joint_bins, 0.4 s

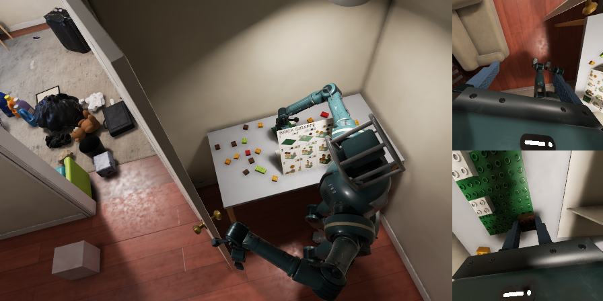R joints 85 78 -121 87 -89 54 -23, 376 -512 46, 1 0 -100, -52 85 0, 30. L joints -22 133 35 84 129 -98 19, 431 367 491, 0 0 -100, 0 -100 0, 110. Torso joints 429. Base. Camera 271 639 1625, 23 -52 -82, -97 -21 -14

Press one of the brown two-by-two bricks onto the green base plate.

126 127 128 127 129 126 128 3 128 128 128 128 128 128 128 255 128 128 128 128
